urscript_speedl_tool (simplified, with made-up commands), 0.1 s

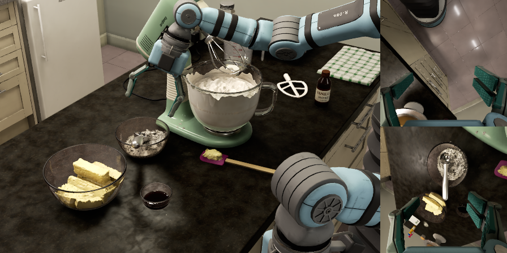R -94 636 1124, -38 91 -18, 92 35 -18, 101. L 123 579 432, 0 100 0, 37 0 -93, 120. Camera 809, 0 53 85, 100 0 0

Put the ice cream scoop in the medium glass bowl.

right: speedl(in_tool([-0.014, -0.012, -0.060, 0.00, 0.00, 0.00]), a=5)
right: rq_move(0)
left: speedl(in_tool([0.000, 0.000, 0.000, 0.00, 0.00, 0.00]), a=5)
left: rq_move(0)
